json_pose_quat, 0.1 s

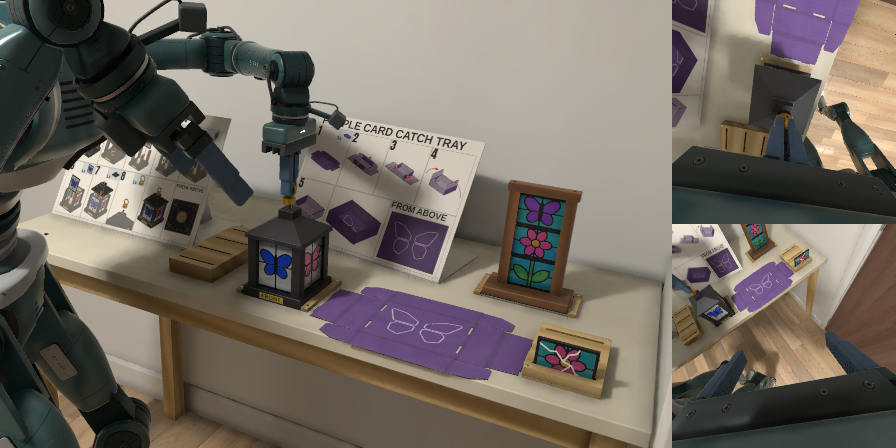R 318 -373 1166, 56 31 -77, 48 -87 -1, 110. L 445 95 1006, 0 1 -100, -59 -81 -1, 4. Base. Camera 337 -1016 1352, 16 92 -35, 99 -16 5
{"right": {"position": [0.318, -0.373, 1.166], "rotation": [0.089, -0.911, -0.234, -0.328], "gripper": 0.110}, "left": {"position": [0.445, 0.095, 1.006], "rotation": [0.005, -0.951, 0.310, 0.004], "gripper": 0.004}, "base": [0.000, 0.000, 0.000]}

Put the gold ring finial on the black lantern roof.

{"left": {"position": [0.447, 0.097, 1.005], "gripper": 0.000}}
